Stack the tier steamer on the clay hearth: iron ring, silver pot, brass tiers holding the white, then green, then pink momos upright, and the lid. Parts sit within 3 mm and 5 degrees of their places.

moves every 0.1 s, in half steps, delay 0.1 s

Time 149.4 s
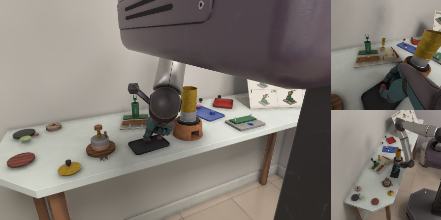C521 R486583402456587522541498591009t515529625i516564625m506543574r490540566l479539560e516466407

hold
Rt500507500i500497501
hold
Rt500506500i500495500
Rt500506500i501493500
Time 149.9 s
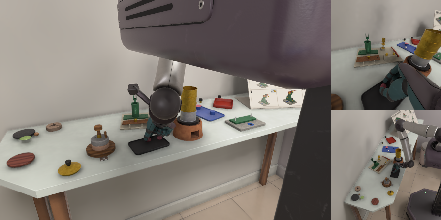C521 R486583402456587522541498591004t515534625i516562626m506543574r490540566l479539560e516466407

Rt500506500i501493500
hold
Rt500503498i500497498m500500499r500500499l500500499
Rr500500498l500500498
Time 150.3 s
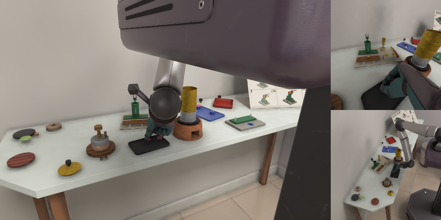C521 R486583402455587522541498591000t515538626i516557627m506543574r490540566l479539560e516466407

Rm500500498
hold
hold
hold
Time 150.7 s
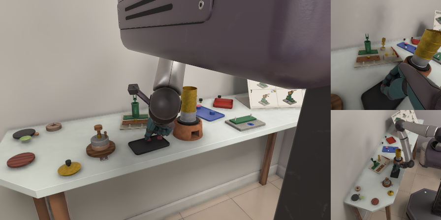C521 R486583402456587522541498591000t515538624i516557625m507543572r490540564l479539558e516466407

hold
R503498499
R503496499
hold
R501494498
R501492498
R501492498
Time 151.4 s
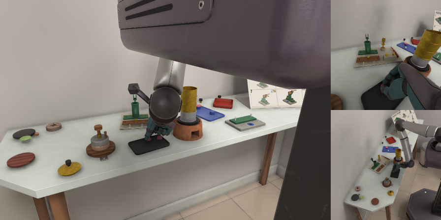C521 R486583402456587522541498591000t515538624i516557625m507543572r490540564l479539558e516466407

hold
hold
hold
R502472501500496500500
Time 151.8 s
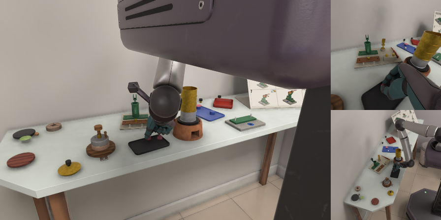C521 R486582402455587522541498591000t515538624i516557625m507543572r490540564l479539558e516465407

R502442501500490500500
R502406501500482500500
R503382499500474500500e528368494
R504368500500468500500
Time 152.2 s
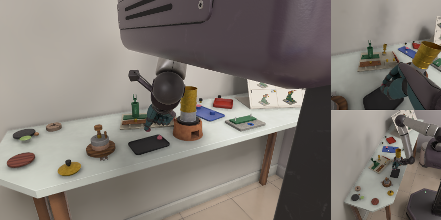C521 R486571402454587519535498594000t515538624i516557625m507543572r490540564l479539558e517457407

R504362502499466502500
R509362504499464502500
R520368510497460501500
R544386520498456499500
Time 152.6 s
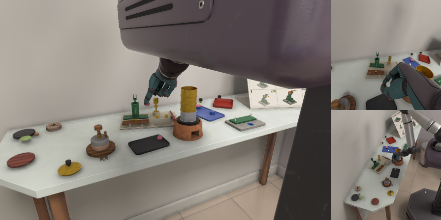C521 R487548403451587509515498599000t515538624i516557625m507543572r490540564l479539558e524429402

R567408531498454499500
R595440543500456500500
R614470550500458500500
R623494553498460499500
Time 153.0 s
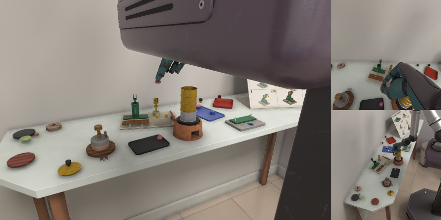C521 R498533408450587495489499599000t515538624i516557625m507543572r490540564l479539558e542405389

R623506555498462499500e623512463
R614512550500466500500e586520480
R599516543501468498500
R576516531498474499500
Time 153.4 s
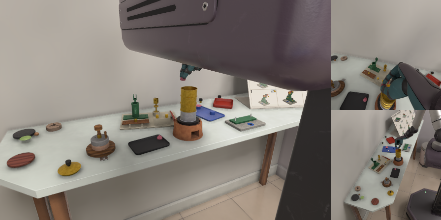C521 R518534418452587485468499595000t515538624i516557625m507543572r490540564l479539558e564405382

R553514520498480499500
R530508508
R513504502
hold
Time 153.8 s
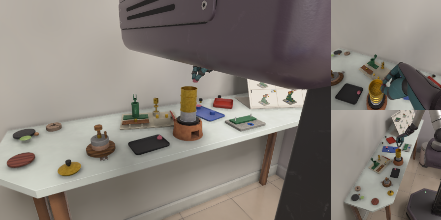C521 R527536421455587479458500591000t515538624i516557625m507543572r490540564l479539558e567409383

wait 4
R498498495
hold
hold
hold
